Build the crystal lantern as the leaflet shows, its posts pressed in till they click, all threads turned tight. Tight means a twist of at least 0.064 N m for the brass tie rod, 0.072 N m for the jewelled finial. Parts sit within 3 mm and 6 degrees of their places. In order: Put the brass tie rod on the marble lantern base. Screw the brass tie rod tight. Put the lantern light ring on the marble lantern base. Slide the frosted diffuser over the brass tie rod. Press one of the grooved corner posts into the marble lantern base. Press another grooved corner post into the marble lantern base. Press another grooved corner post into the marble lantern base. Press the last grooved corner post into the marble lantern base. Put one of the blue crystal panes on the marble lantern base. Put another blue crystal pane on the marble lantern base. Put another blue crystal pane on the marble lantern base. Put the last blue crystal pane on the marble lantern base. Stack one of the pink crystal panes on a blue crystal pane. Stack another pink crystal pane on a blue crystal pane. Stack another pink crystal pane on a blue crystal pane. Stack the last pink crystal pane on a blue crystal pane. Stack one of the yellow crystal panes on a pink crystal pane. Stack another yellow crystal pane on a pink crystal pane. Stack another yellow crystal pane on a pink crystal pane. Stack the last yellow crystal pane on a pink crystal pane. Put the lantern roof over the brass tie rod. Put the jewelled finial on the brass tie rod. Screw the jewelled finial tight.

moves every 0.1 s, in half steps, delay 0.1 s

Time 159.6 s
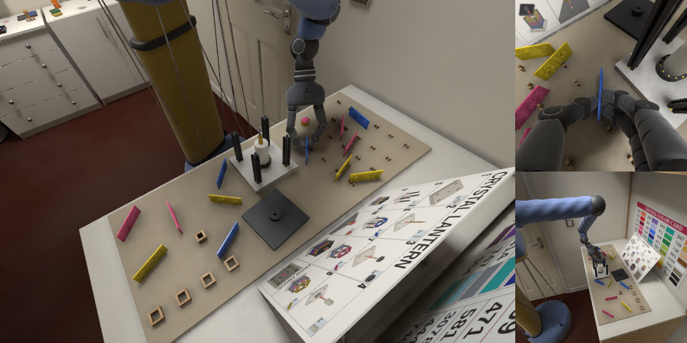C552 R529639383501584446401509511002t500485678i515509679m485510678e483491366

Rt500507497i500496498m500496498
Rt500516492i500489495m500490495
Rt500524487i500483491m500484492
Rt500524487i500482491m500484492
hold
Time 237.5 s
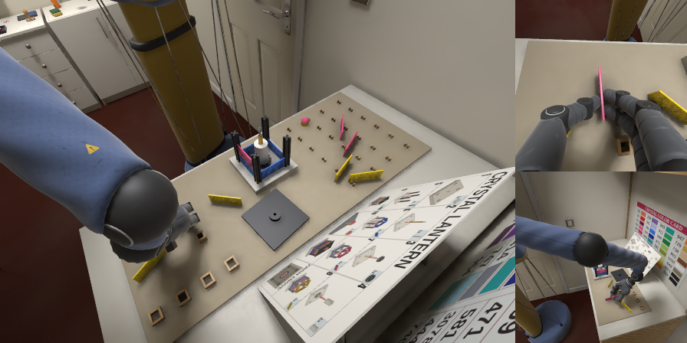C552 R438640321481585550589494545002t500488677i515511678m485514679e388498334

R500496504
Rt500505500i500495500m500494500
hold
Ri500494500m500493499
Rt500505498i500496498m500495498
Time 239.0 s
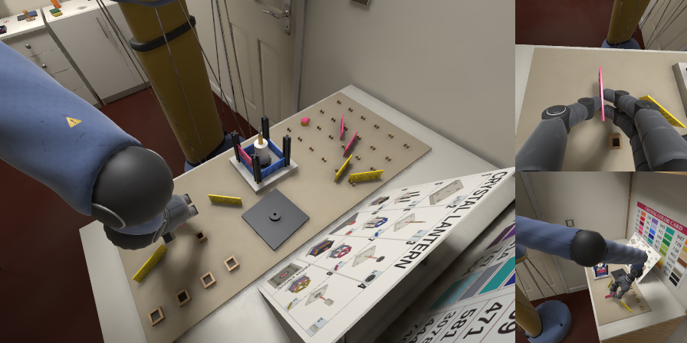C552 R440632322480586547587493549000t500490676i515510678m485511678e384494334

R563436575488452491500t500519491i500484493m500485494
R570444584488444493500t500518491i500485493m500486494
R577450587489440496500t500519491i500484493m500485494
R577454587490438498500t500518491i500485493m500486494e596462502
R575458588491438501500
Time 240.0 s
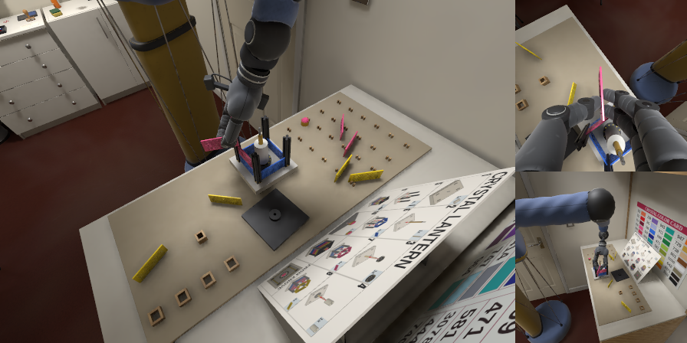C552 R476607362456590498502503600000t500490677i515510678m485511678e424473338

R555468567500454517500t500518491i500485493m500486494e647450563
R553474566501458518500e643458572
R549482561501462518500e635464578
R541496549500470515500e617472575
R528508537500478511500e591480564
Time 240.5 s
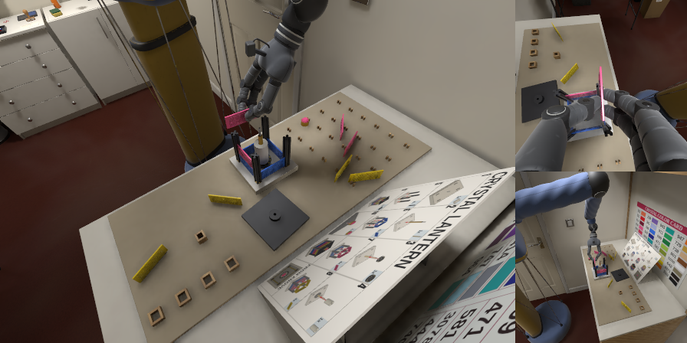C552 R491601378448583479463500593000t500490677i515510678m485511678e462460355

R513516520e555488541
R501514507501496503500e528494522
R497510501t500519491i500484493m500485494e519494516
Rt500518491i500485493m500486494e516492515
R500500504
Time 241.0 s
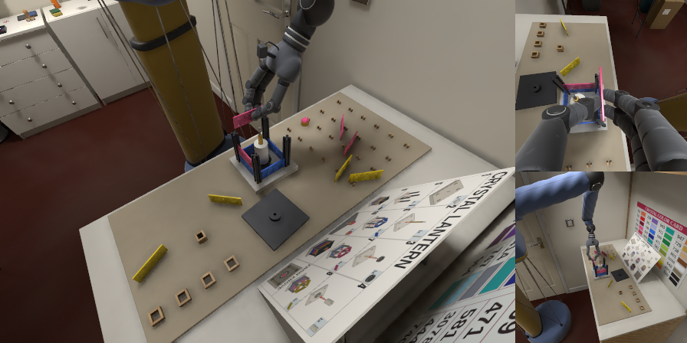C552 R493605381446580475456498590000t500490677i515509678m485511678e477456366

hold
R500498504
hold
hold
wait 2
R499498502503498499500
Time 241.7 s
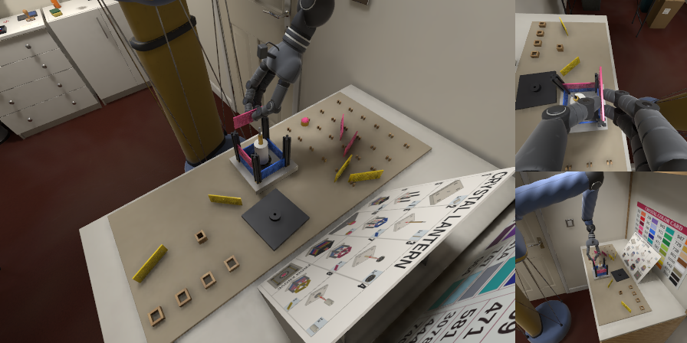C552 R493605381446580476456498590000t500490677i515510678m485511678e478455367

R497500501504498500500
R497502501
R499504502
R501504503
R500502504
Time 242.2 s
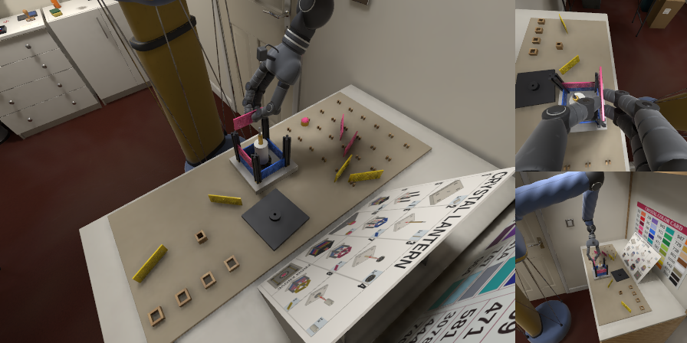C552 R493606381446581477455496589000t500490677i515510678m485511678e477455366

R502502505
R504500506
R502498505501500496500
R499498504505500493500
R497500501506500491500t500520490i500483492m500484493
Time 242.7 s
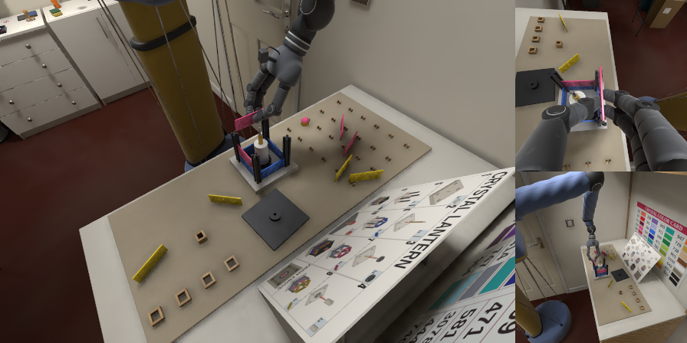C552 R494607382447581477455496589000t500490677i515509678m485511678e477456365

R497502501506500491500t500519491i500484493m500485494
R497502503t500517491i500485493m500486494
Rt500519491i500484493m500485494
Rt500518491i500485493m500486494
R501498503
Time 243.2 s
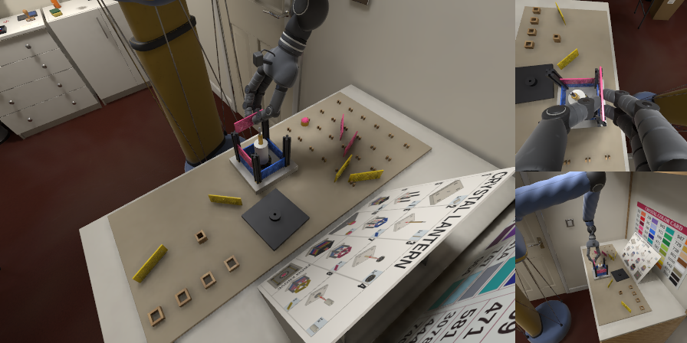C552 R493608381451585480455495589000t500490677i515509678m485511678e472456362

hold
Rt500520490i500483492m500484493
R499498504t500517491i500485493m500486494
R499506504
R499516504
R499534502
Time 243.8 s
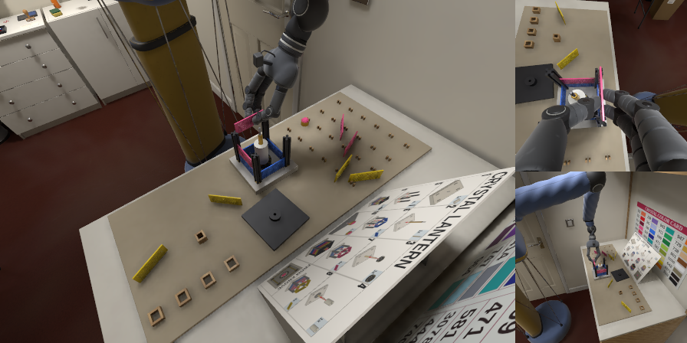C552 R493609381451585480455495589000t500490676i515509678m485511678e472456362

R501548503e516540502
R499552502e516544502
R499546502t500519491i500484493e513540501
R499534504t500518492i500485493e507532499
R499524504e506524500
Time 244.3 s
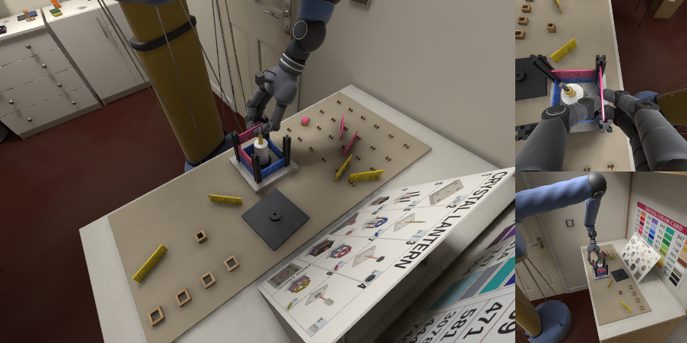C552 R493621381451585480455495589000t500490676i515509678m485511678e475465362

R499516504
R499512504
hold
hold
R501496503
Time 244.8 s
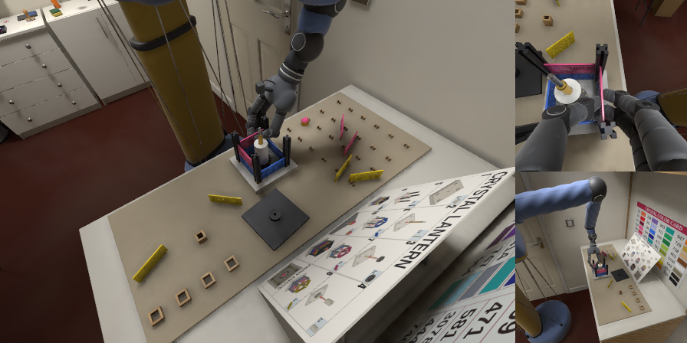C552 R493626381451585480455495589000t500490677i515509678m485512679e477469362

hold
hold
hold
R499498502
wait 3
R499496502
R499494504t500513494i500488495m500490496
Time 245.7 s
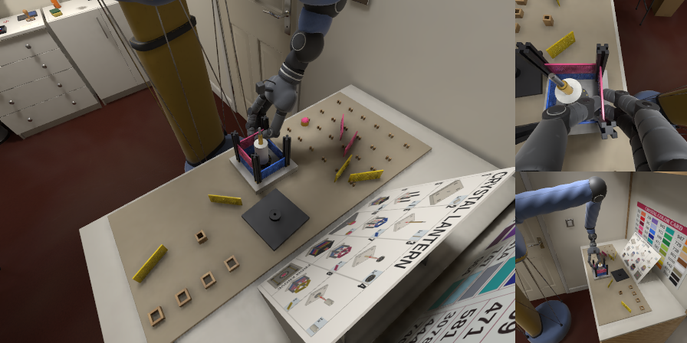C552 R493626381451585480455495589000t500491677i515509678m485512679e477469362

Rt500505498i500496499m500496499
Rt500499500i500501500m500501500
Rt500498500i500502500m500502500
Rt500497499i500503499m500503499
Rt500496499i500504499m500504499
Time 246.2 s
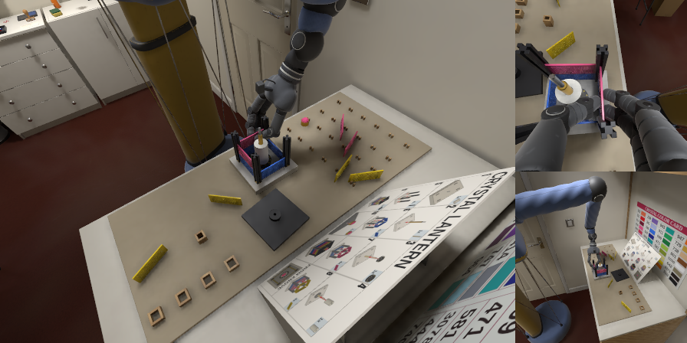C552 R493625381451585480455495589002t500488677i515511679m485513679e476469362

Rt500497500m500503500
Rt500497500i500502500m500501500
Rm500499500
Rt500498500
Rt500498501
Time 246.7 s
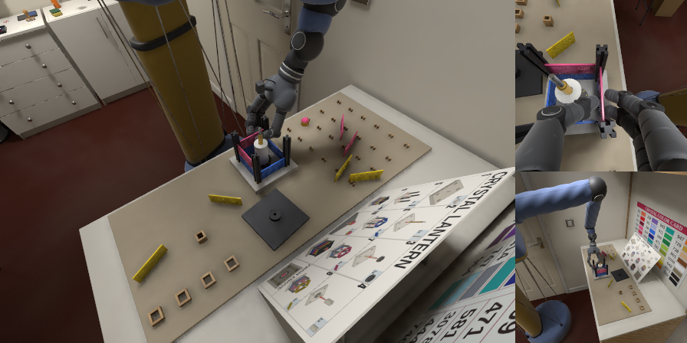C552 R493625381451585480455495589008t500485676i515515678m485516678e477469362

hold
Rt500498501
R499494502
R497484503
R497472503
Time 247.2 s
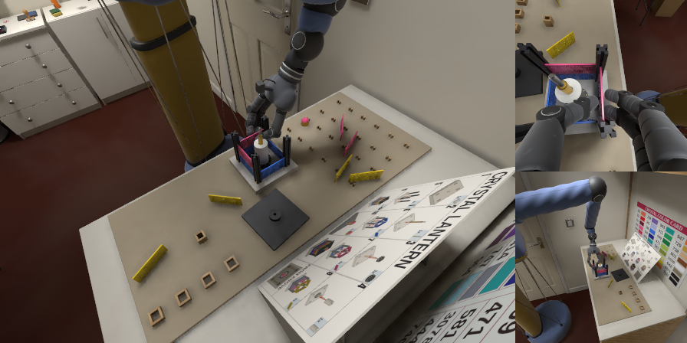C552 R493625381451585480455495589009t500484677i515515678m485515678e477469362

R499454504
R500440504t500501500
R501432503e485450500
R499432504500500500500m500499500
R503440503
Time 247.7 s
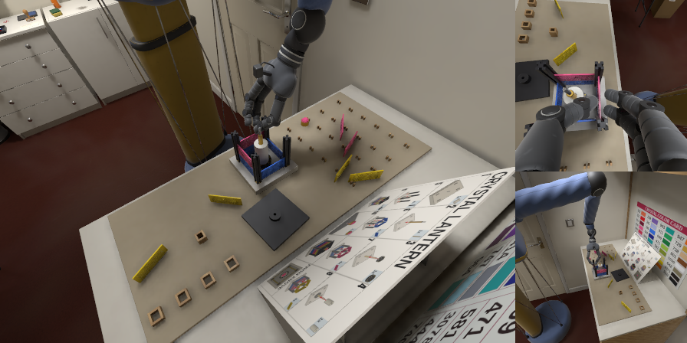C552 R493613381451585480455495589009t500484677i515515678m485515678e473459362

R512452503505498498500t500498500i500502500m500502500
R532472500512496492500
R553488497521492485500
R575510496530488478500e445524459
R592524496536486469500e425562440
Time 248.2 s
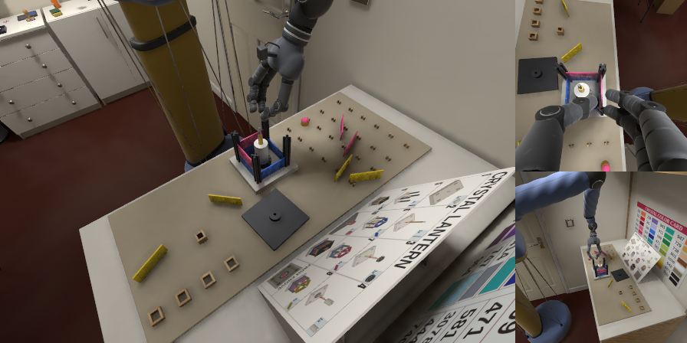C552 R499604381457589486451491587012t500482677i515517678m485517678e466451359

R602532493539484466500e415592432
R604534492539484462500e423590444
R606536493538484459500e442572462
R605536497536484458500
R605536497535482456500
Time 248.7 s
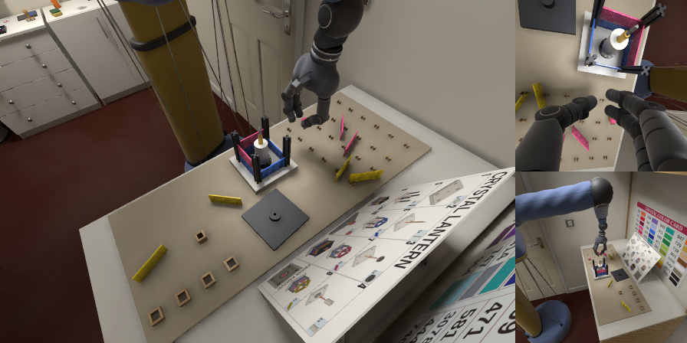C552 R526613379485598514435480573013t500482677i515517678m485517678e450469347

R604536494533484455500
R597538494530486456500
R587538494526488461500
R566538496520492467500
R548536500514494475500
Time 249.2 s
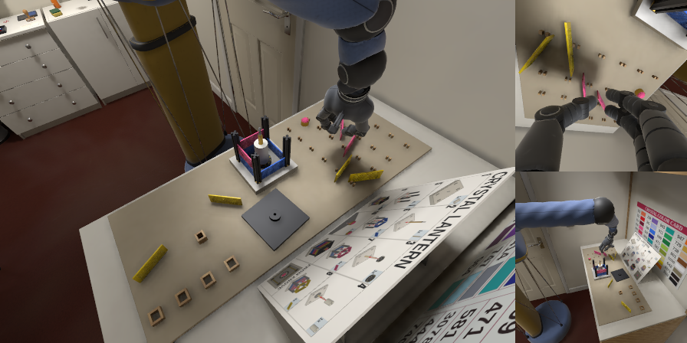C552 R553623378514590541419487557013t500482677i515517678m485517678e444487343

R527530502509498484500e503540503
R513520505504500491500e501530503
R505512504e501518503
R499508504501500498500
R501502503501500498500
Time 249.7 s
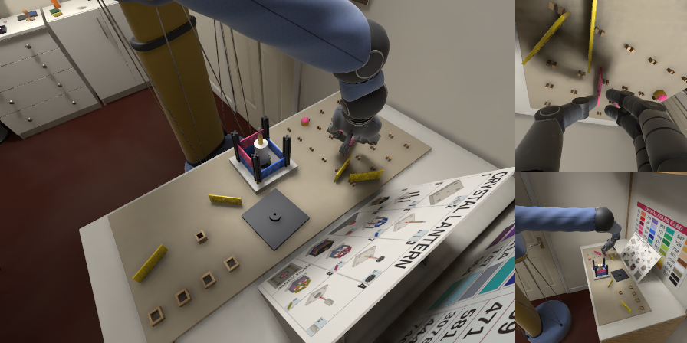C552 R560630377523585547416493554013t500482677i515517678m485517678e445496344

hold
hold
hold
R499506504
R499518504
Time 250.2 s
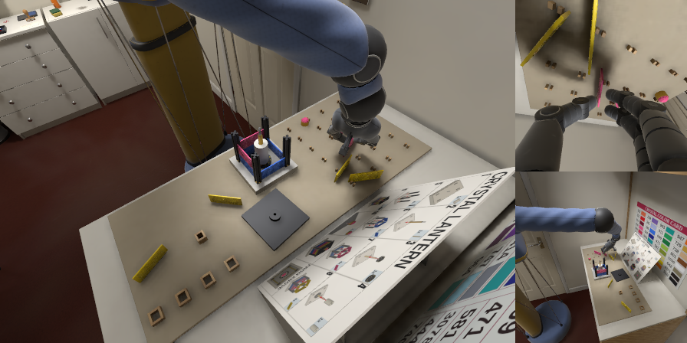C552 R560630377524584548416493554013t500482677i515517678m485517678e445496344

R500532504
R501538503
R499534504
R499520502
R499506502
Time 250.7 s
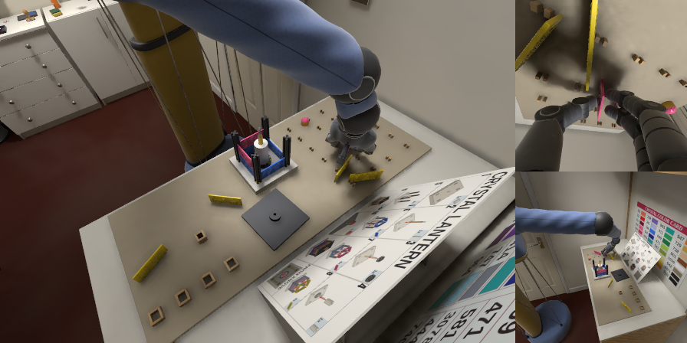C552 R560639377524584548416493554013t500482677i515517678m485517678e447502345

hold
Rt500505500i500496500m500495500
Rt500506500i500495500
Rt500506500i500495500m500495500
Rt500506500i500495500m500494500
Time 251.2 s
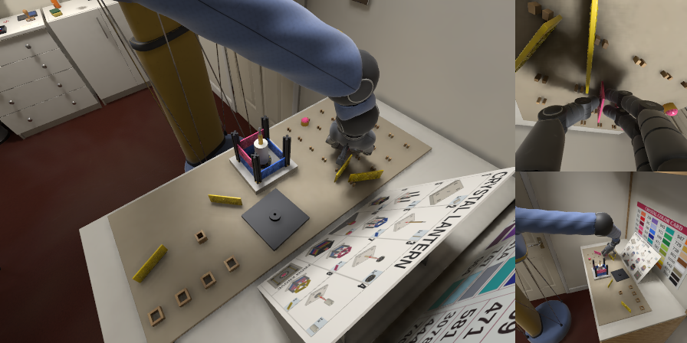C552 R560640377524584548416493554005t500486677i515513678m485513678e447502345

Ri500495500m500494500
Rt500502499i500499500m500499500
Rt500510495i500493497m500493497
Rt500519490i500487493m500487493
Rt500524487i500482491m500482491
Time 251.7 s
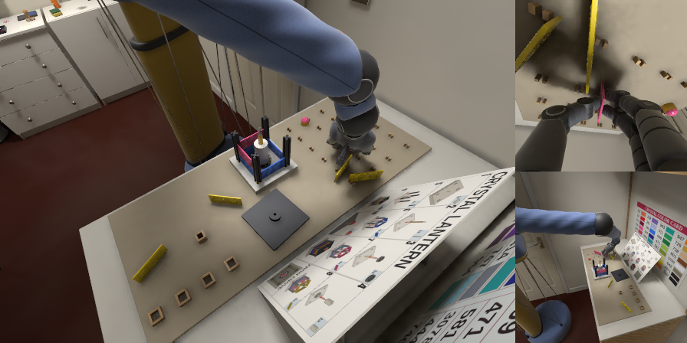C552 R560640377524584548416493554000t500489677i515511678m485511679e447502345

hold
R499488504t500523487m500482491
R499476504
R499460502t500523488
R495450502499504502500
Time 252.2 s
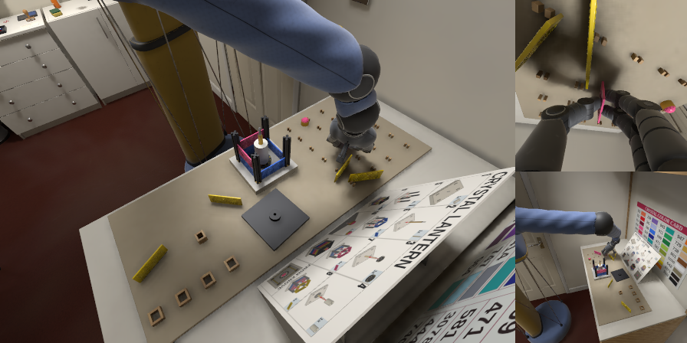C552 R560637378524585548416493554000t500490676i515510678m485510678e446501345

R483442504495516507500
R465442506491532512500
R446446506487548516500e432468475
R432452507486560518500e430466476
R429454510485566516500
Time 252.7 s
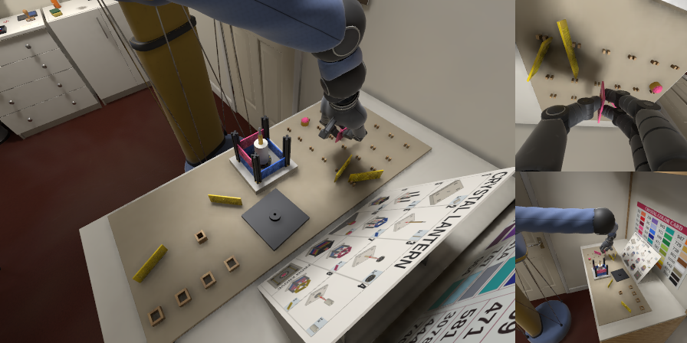C552 R552624378528590534435491576000t500490676i515510678m485510678e434493340

R427458510487568512500
R427458510486570507500
R428460508488570504500
R427460510487572499500
R427460510489572496500e464484492
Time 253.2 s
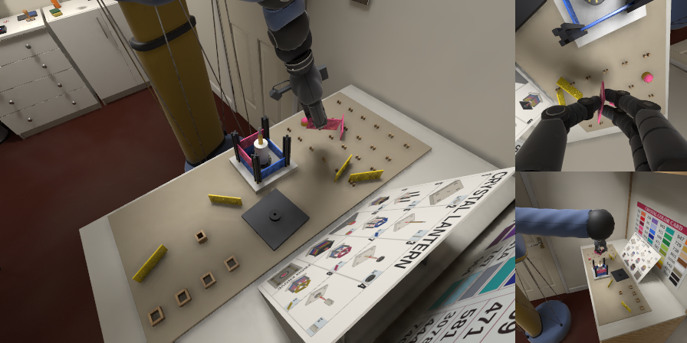C552 R532613378534594503494499600000t500490676i515510678m485510678e415488335

R427460510488572491500e475484497
R430462509490570487500e484490498
R434466508491564484500e489498500
R436472509492558482500e496510499
R441472507493554480500
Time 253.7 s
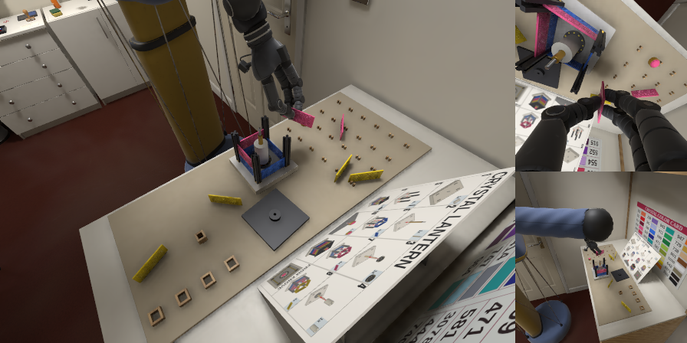C552 R514604379538588473553503585000t500490676i515510678m485510678e408485334

R448478507493548480500
R458496507494540483500
R472510506494528487500
R483520506497518492500
R491522505
